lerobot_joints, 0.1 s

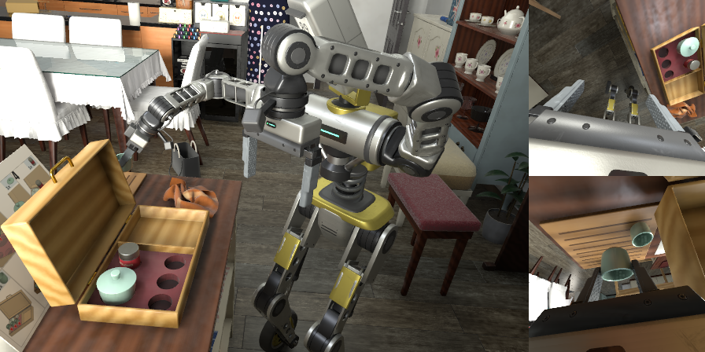R joints 112 97 -114 114 -127 72 68, 407 -535 151, 43 -41 -80, 69 72 0, 51. L joints 137 15 -128 52 -42 102 -153, 513 168 411, 0 0 -100, 0 -100 0, 110. Torso joints 386. Base. Camera 941 513 726, -66 -57 -48, -68 73 6
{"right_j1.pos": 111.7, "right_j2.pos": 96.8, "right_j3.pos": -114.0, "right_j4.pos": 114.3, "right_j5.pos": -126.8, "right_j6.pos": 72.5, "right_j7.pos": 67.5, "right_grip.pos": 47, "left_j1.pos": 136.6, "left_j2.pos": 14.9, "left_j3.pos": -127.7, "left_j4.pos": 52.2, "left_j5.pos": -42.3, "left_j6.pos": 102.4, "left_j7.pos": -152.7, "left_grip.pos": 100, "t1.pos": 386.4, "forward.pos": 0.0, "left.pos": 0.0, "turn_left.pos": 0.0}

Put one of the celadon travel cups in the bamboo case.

{"right_j1.pos": 108.5, "right_j2.pos": 90.4, "right_j3.pos": -113.4, "right_j4.pos": 124.9, "right_j5.pos": -128.7, "right_j6.pos": 80.2, "right_j7.pos": 83.1, "right_grip.pos": 42, "left_j1.pos": 136.6, "left_j2.pos": 14.9, "left_j3.pos": -127.7, "left_j4.pos": 52.2, "left_j5.pos": -42.3, "left_j6.pos": 102.4, "left_j7.pos": -152.8, "left_grip.pos": 100, "t1.pos": 386.4, "forward.pos": 0.0, "left.pos": 0.0, "turn_left.pos": 0.0}
